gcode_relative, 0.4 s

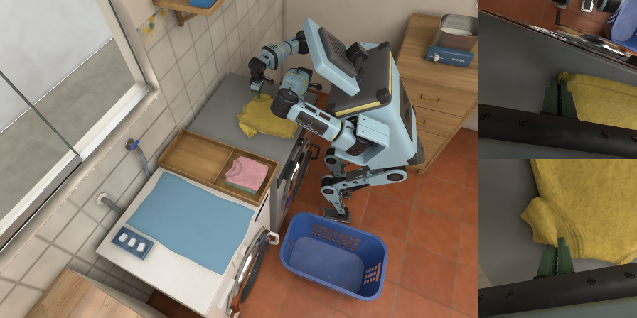R 595 -124 864, 0 0 -100, 6 100 0, 4. L 353 -93 864, 0 0 -100, 7 100 0, 3. Base. Camera 244 1070 2023, 24 -53 -82, -95 -28 -10

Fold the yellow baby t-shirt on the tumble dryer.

T1 G91 G1 X1.0 Y4.4 Z21.5 A-2.9 B0.4 C0.0 S5.4
T2 G91 G1 X0.7 Y3.6 Z16.5 A-3.7 B0.2 C0.0 S0.2
